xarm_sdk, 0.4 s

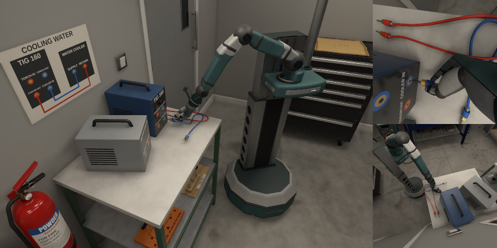R 46 -671 901, 27 -90 -36, -38 24 -89, 6, tips 17 31 124, 16 59 125, 7 45 62. Base. Camera 1212 -798 1725, -80 13 -59, 18 98 -3
arm.set_servo_cartesian([45.5, -671.4, 901.2, -111.7, -16.1, -157.0])
arm.set_gripper_position(51)
arm.move_thumb(17.3, 31.5, 124.1)
arm.move_index(15.8, 59.4, 124.9)
arm.move_middle(6.6, 45.0, 62.5)
base.move(0.0, 0.0, 0.0)

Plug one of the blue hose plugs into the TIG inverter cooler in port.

arm.set_servo_cartesian([46.1, -674.0, 901.1, -111.7, -16.1, -157.0])
arm.set_gripper_position(0)
arm.move_thumb(18.7, 48.3, 118.3)
arm.move_index(18.3, 44.3, 119.2)
arm.move_middle(6.6, 44.6, 62.8)
